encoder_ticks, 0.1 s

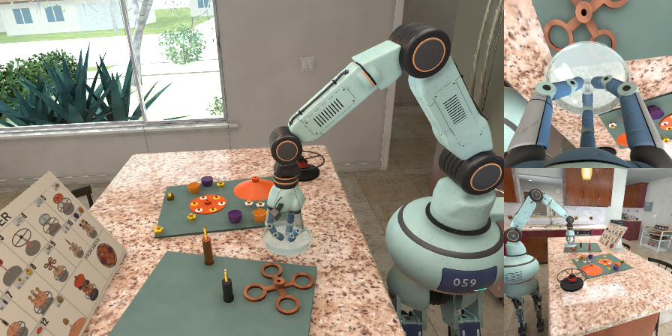R joints 82 27 103 8 49 52, 68 -490 1016, 0 -1 -100, -76 -65 0, 14, tips 0 -15 145, 13 7 145, -14 7 145. Torso joints 302. Base. Camera 880 -532 1590, -91 -4 -42, -2 100 -6
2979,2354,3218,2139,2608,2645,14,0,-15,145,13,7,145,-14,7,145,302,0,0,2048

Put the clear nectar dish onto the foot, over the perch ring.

3048,2325,3264,2134,2600,2647,0,0,-2,139,-4,-3,135,3,-3,135,302,0,0,2048
